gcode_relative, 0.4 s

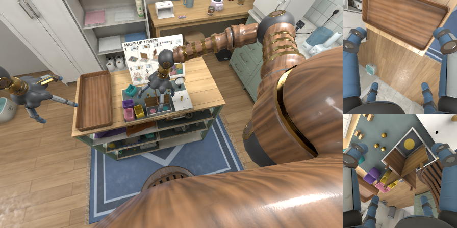R 589 -152 1006, 10 24 -97, -98 17 -5, 193, tips 0 -106 179, 107 0 179, 0 106 179, -106 0 179. L 664 352 1161, 40 3 -91, -52 -81 -26, 195, tips 0 110 179, 110 0 179, 0 -110 179, -110 0 179. Camera 62 -25 1729, 44 -19 -88, -40 -91 -1

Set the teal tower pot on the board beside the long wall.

T1 G91 G1 X45.2 Y13.1 Z19.6 A-5.5 B6.2 C-6.1 S162.5
T1 M100 (thumb) 0.0 8.1 -0.4
T1 M100 (index) -14.5 0.0 0.3
T1 M100 (middle) 0.0 -14.1 0.3
T1 M100 (ring) 14.1 0.0 0.3
T2 G91 G1 X-0.1 Y-0.4 Z0.1
